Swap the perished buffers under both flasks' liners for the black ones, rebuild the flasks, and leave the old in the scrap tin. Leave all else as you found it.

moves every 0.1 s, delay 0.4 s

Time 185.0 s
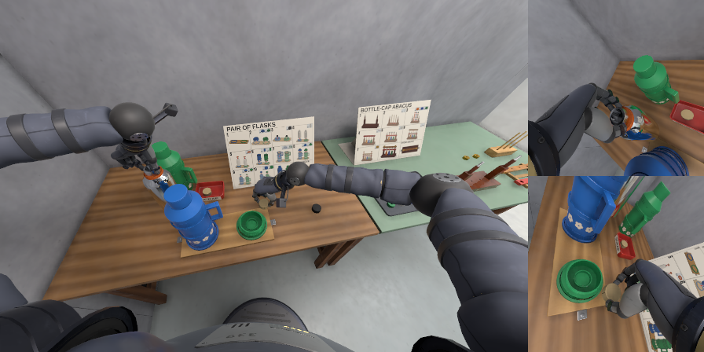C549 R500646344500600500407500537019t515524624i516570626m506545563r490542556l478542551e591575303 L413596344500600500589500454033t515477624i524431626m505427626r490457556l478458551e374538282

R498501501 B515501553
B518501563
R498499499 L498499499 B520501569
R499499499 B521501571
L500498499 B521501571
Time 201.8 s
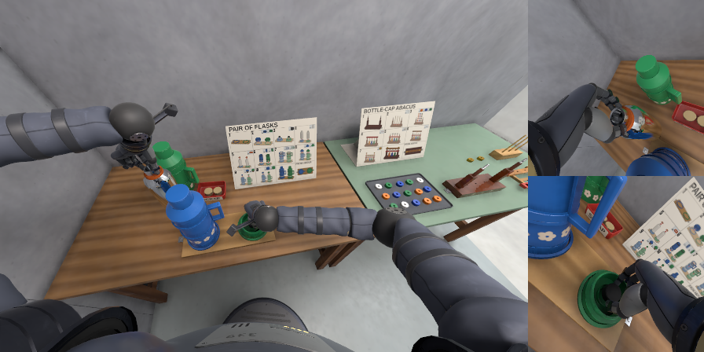C549 R489662332500600500460500592019t515523624i515570625m507545563r490542556l478542551e578599296 L413597344500600500589500454033t515477624i524432625m506427626r490457556l478458551e374537282

hold
hold
Rt500507499i501493499
Rt500499500i500499500
Rt500499500i500501500
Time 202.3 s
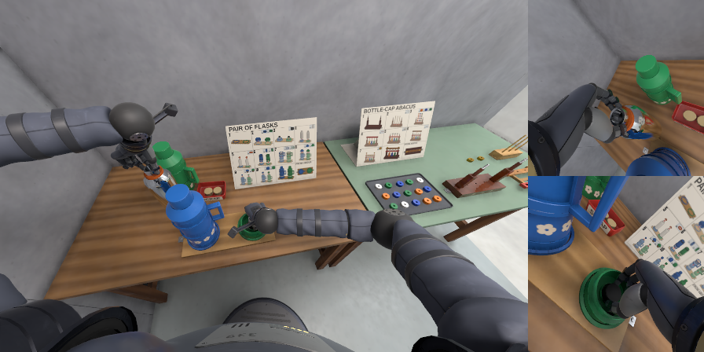C549 R489665332500600500460500592019t515523624i515570625m507545563r490542556l478542551e577600296 L413596344500600500589500454033t515477624i524432625m506427626r490457556l478458551e374537282

Rt500498500i500503500
Rt500497500i500504500
Rt500497500
hold
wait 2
Rt500498500
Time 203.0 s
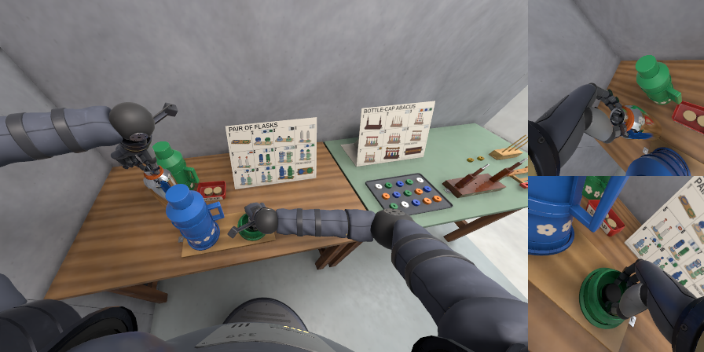C549 R489665332500600500460500592025t515519625i515574625m507545563r490542556l478542551e577600296 L413596344500600500589500454033t515477624i524432625m506427626r490457556l478458551e374537282

Ri500502500
Rt501498500
Rt501497500
R500498499
R500495499 L502499501
R501490500 L506498503500501500500
R502484501t499500500 L511498507500502500500t505468489i497516495m499522489
R503476502m500499504r500500503l500499503 L516498510500503500500
R509468505500499500500t499501500m500499507r500499504e512482508 L520498513500503500500
R516462509500498500500t500501500m500499507r500498507l501498506e519476509 L524498516500504500500
R522458513500498500500m500500506l500499504e524473507 L528498520500505500500
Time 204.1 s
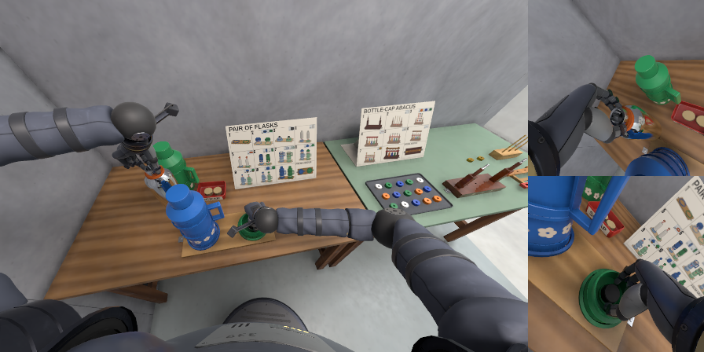C549 R489663332500600500460500592029t516516624i515576625m507545563r490542556l478542551e578599296 L414596344500600500589500454033t515477624i524432625m506427626r490457556l478458551e375537283

R527454516500498500500r500500504l500500503e527469505 L532497523501506500500
R529451517499497500500m500500503r500500502l500500502 L534496525501506500500
R529449517499497500500r500500502 L535496525500506500500t502467489
R528448517500497500500l501500501 L534496524500506500500
R527448516500497500500r500500501l501500501e523466498 L533496520501507499500e526495519
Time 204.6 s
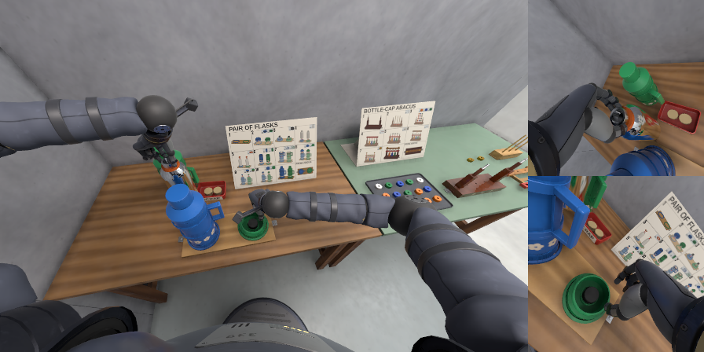C549 R496642337500600501458500591027t515517624i515576625m507543572r490540563l478540557e589585300 L427596354500600499585500447033t516478624i523432625m505428626r490457556l478458551e386533296

R526447515500497500500e521466497 L532496513501507499500e523494515
R525447513500497500500e518468495 L531496506501506500500e522496513
R528449513499497500500 L530497498500506500500e518497510
R532451515499497500500 L530497491500506500500e514497507
R537456516500498500500 L529498483501506500500e511496505
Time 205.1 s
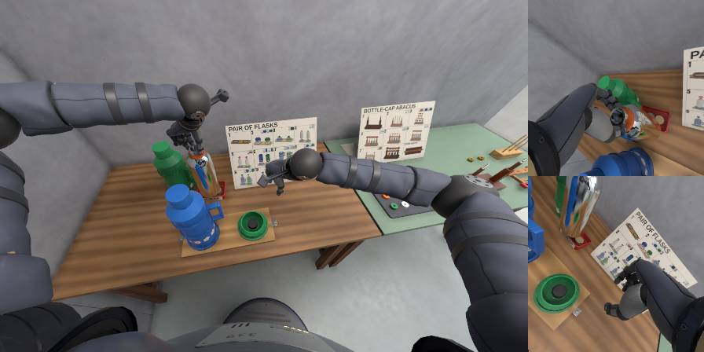C549 R510618345500600500454500589027t515517624i515576625m507543574r490540566l479540559e599571299 L444595365500600500578500438033t516478624i523432625m506428626r490457556l478458551e398532306

R542462517500498500500 L528499475500507500500t502467489m500516493
R541470516500498500500 L527500470500507499500
R533480513500498500500 L527501468500506499500
R521489509 L527502467500506500500
R509495504 L527502467499506500500e517495506
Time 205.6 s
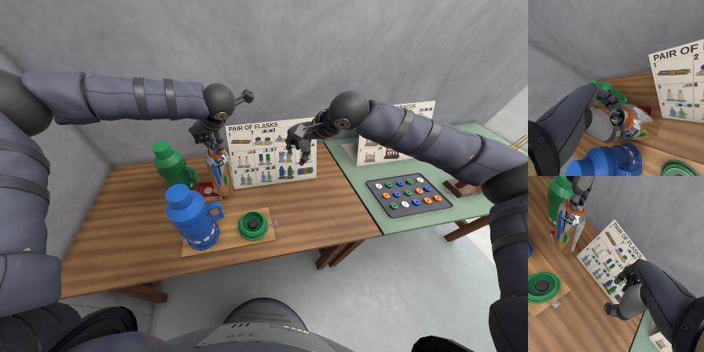C549 R527591353500600500449500586027t515517624i515576625m507543574r490540566l479539559e610556295 L461594363499600500571501429031t516478625i523432625m506431623r490457556l478458551e407530311

L526503469499506500500
L524503472500505500500
L520505475500504500500
R500500500 L517507479499504500500
L514508484499503500500t501467488m500515494
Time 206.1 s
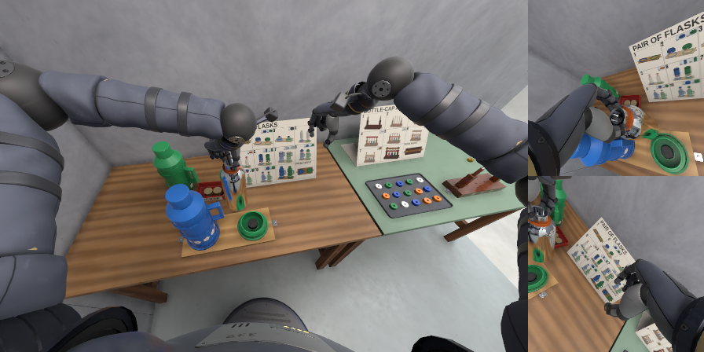C549 R542581359500600500447500585027t515517624i515576625m507543574r490540566l479539559e615553290 L476595346500600500561500421031t516478625i523432625m506431623r490457556l478458551e414529314

L510507489500502500500
L506506493500502500500
L503506495
L501506498
L499504500
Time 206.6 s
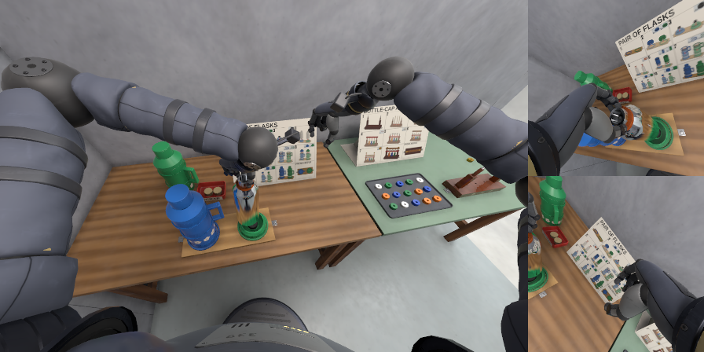C549 R542581359500600500447500585027t515517624i515576625m507543574r490540566l479539559e615553290 L487599333500600500555500416031t515478624i523432625m506431624r490457556l478458551e424530318

L499502500
L500500500
hold
hold
hold
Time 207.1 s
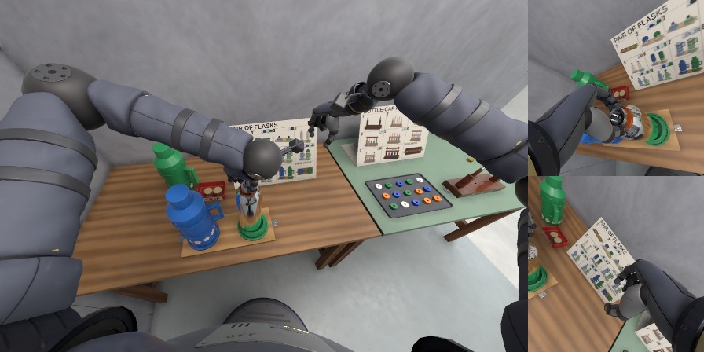C549 R542581359500600500447500585027t515517624i515576625m507543574r490540566l479539559e615553290 L488603332500600500554500416031t514477624i523432625m506431624r490457556l478458551e425532318

L501499499
L503500499
L502501500
L501502500
L500503499e502499500
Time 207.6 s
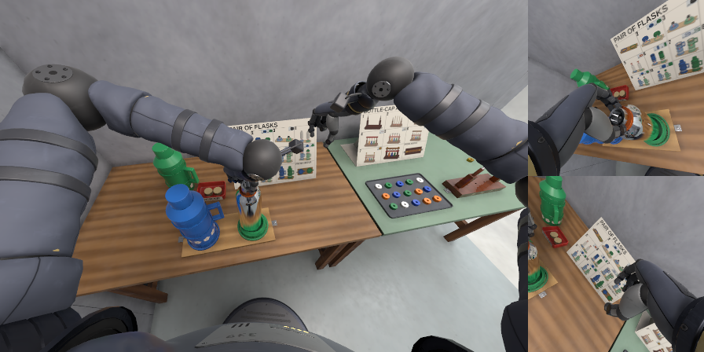C549 R542581359500600500447500585027t515517624i515576625m507543574r490540566l479539559e615553290 L488603332500600500554500416031t514477624i523432625m506431624r490457556l478458551e425532319

L500504499e502499500
L500505499m500515495
L500505500
L500504500
L500502500
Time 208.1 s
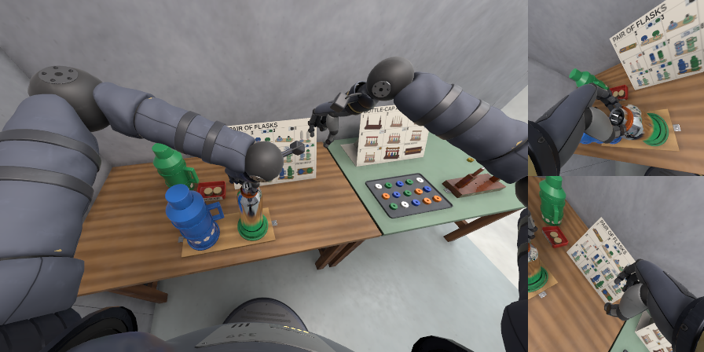C549 R542581359500600500447500585027t515517624i515576625m507543574r490540566l479539559e615553290 L489604332500600500554500416031t514477624i523432625m506431624r490457556l478458551e426532319

hold
hold
L500501499t503475493i498512497m500512496
L500502499t501491498i499504499m500504499
L500502499t500501500i500499500m500499500
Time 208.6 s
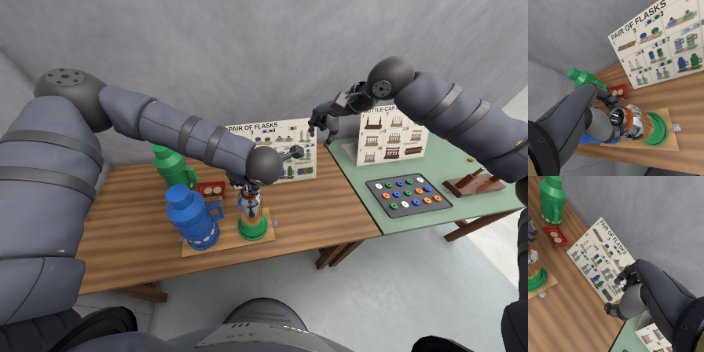C549 R542581359500600500447500585027t515517624i515576625m507543574r490540566l479539559e615553290 L489607332500600500554500416032t513477624i523432625m506430624r490457556l478458551e427533319

Lt500502500i500498500m500498500
L499500499t500502500i500497500m500497500
L499499500t500503500i500496500m500496500
L499492500498500498500t501511500i500487500m500488501r500502504l501502504
L500485500495500497500t501517500i500481500m500481501r500501503l500501503
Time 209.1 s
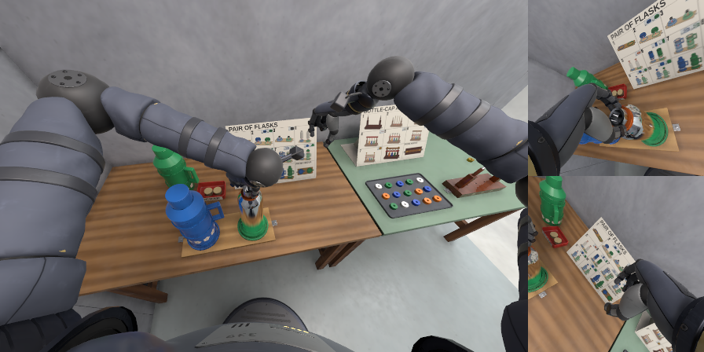C549 R542581359500600500447500585027t515517624i515576625m507543574r490540566l479539559e615553290 L489608332500600500554500416035t514480624i523430625m506429625r490457556l478458551e427534320

L499482501494500496500t501516500i501483500m500484500r500502506l501502505
L499483501494500496500r500501504l500501503
L500490500r500500504l500500503
Lt500501500i500499500r500500502l500500503
Lr500500502l501500502
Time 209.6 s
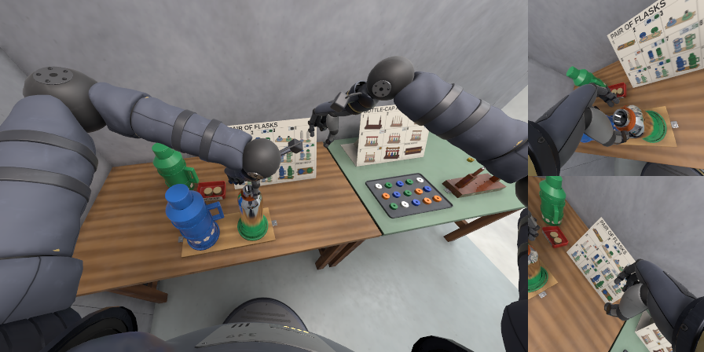C549 R542581359500600500447500585027t515517624i515576625m507543574r490540566l479539559e615553290 L489603332503600495553495416067t514494625i523413626m506412626r490458559l478459554e424533319

Lr500500502
Lr500500502l501500501
L499499500r500501501
Lr500501501e502491498
L500500500e505481496
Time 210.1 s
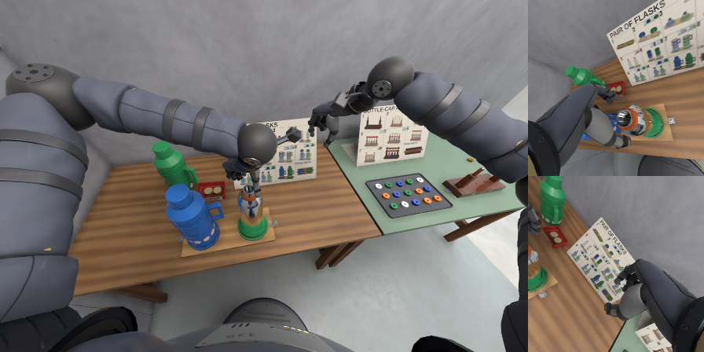C549 R542581359500600500447500585027t515517624i515576625m507543574r490540566l479539559e615553290 L489600332506599491553490416079t515500625i524407625m506407625r490459564l479460559e421531317

Le507476494
Le508475493
hold
hold
hold
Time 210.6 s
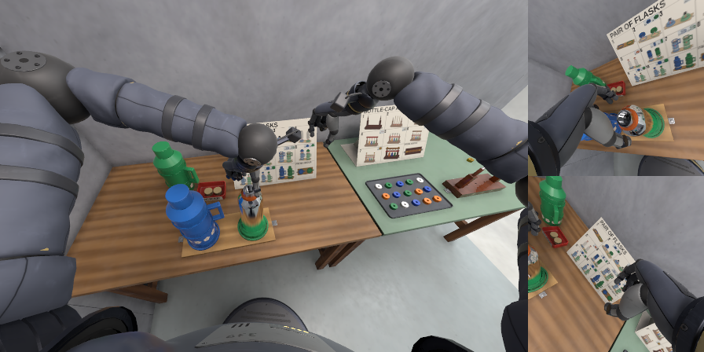C549 R542581359500600500447500585027t515517624i515576625m507543574r490540566l479539559e615553290 L489600332506599491553490416079t515500625i524407625m506407625r490460566l479460559e422527316

hold
hold
L498499501
L490496506500502500500e488496495
L479493513500504500500e476495490
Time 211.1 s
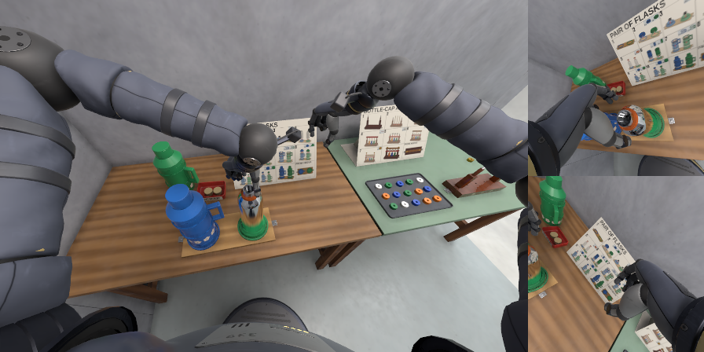C549 R542581359500600500447500585027t515517624i515576625m507543574r490540566l479539559e615553290 L489600332506599491553490416079t515500625i524407625m506407625r490460566l479460559e424521315

L466488521500506500500e461497484
L456485526500508500500e451500478
L452484529500509500500e449502474
L451485529500509500500e453506473
L452485529500509500500e457508472
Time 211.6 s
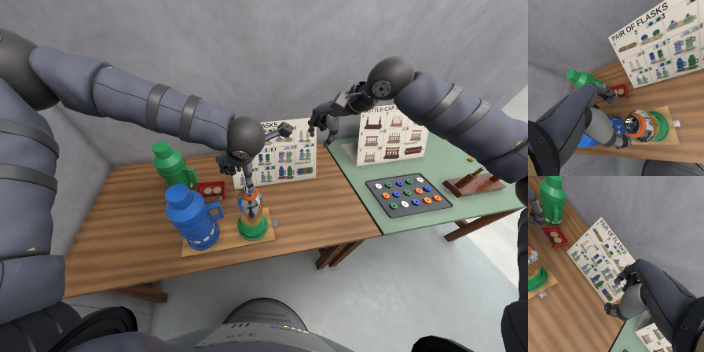C549 R541581359500600500447500585027t515517624i515576625m507543574r490540566l479539559e615553290 L482598336505599491550490414079t515500625i524407625m506407625r490460566l479460559e418520313

L453486529500510500500e464509473
L452487530500510500500e470509475
L451488530501509500500
L451490529501509501500
L451493529500509501500
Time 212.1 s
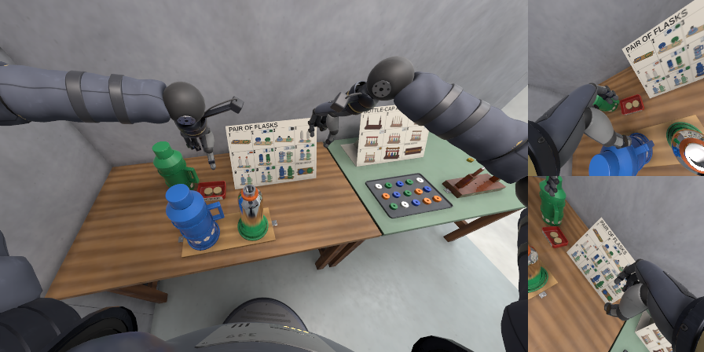C549 R542581359500600500447500585027t515517624i515576625m507543574r490540566l479539559e615553290 L457589352504599490534489407079t515500625i524407625m506407625r490460566l479460559e394522299

L451496530500509500500
L451499530501509500500e491509492
L451505529501509500500e495507496
L452512526501509500500
L458524522501509501500
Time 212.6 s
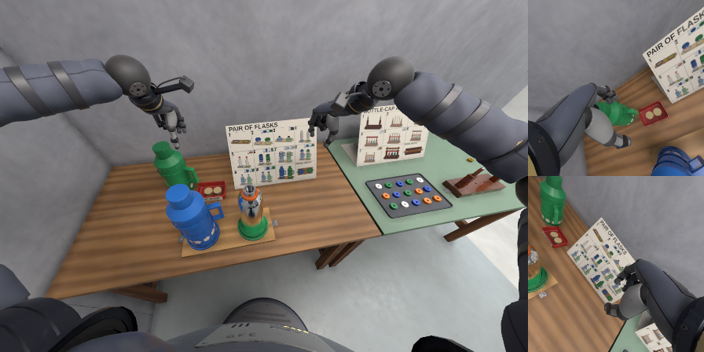C549 R542581360500600500447500585027t515517624i515576625m507543574r490540566l479539559e615553290 L430584368502599489518489402079t515500625i524407625m506407625r490460566l479460559e381528288

L466533517501509501500
L477533510500508500500
L487527504500505500500
L495515501
L499505500501501500500
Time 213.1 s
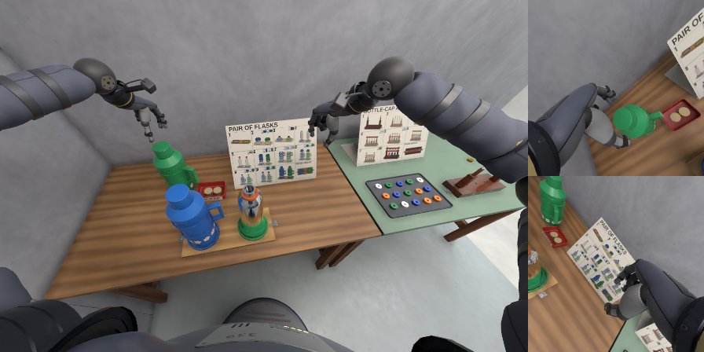C549 R542581359500600500447500585027t515517624i515576625m507543574r490540566l479539559e615553290 L405592382500599489501489401079t515500625i524407625m506407625r490460566l479460559e378535287

hold
hold
L500502500500491500500
L500504500500481500500
L501507500500474500500e506492507
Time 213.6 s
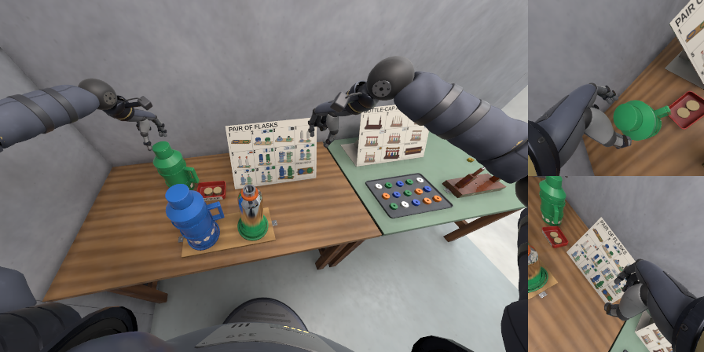C549 R542581359500600500447500585027t515517624i515576625m507543574r490540566l479539559e615553290 L399601384500599490494490401079t515500625i524407625m506407625r490460566l479460559e378540289

L501511500500470501500
L501514500500476501500
L500516500500484500500
L500516500500492500500
L500514500
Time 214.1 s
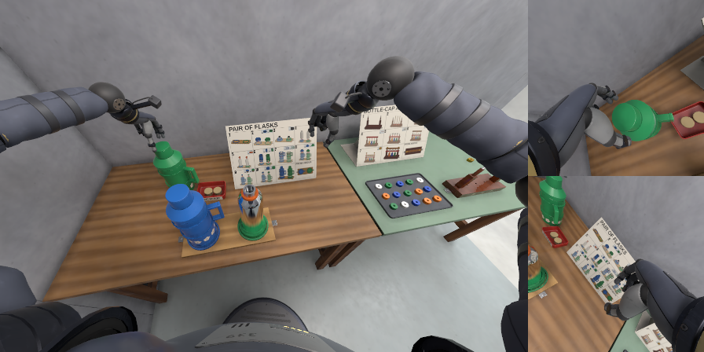C549 R542581360500600500447500585027t515517624i515576625m507543574r490540566l479539559e615553290 L399604384503599490524489403079t515500625i524407625m506407625r490460566l479460559e379539290

L500509499
L500504500
L500502500
hold
hold
